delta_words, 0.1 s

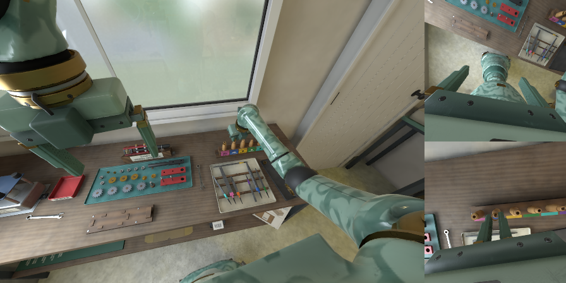R 121 527 521, -10 94 32, 96 0 29, 15. L -162 193 144, 1 100 1, 95 -1 31, 110. Base. Camera 1349, 0 73 69, 100 0 0

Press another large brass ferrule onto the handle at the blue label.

R left 1 down 9 tipaway 0 close 14 L right 0 B500500500
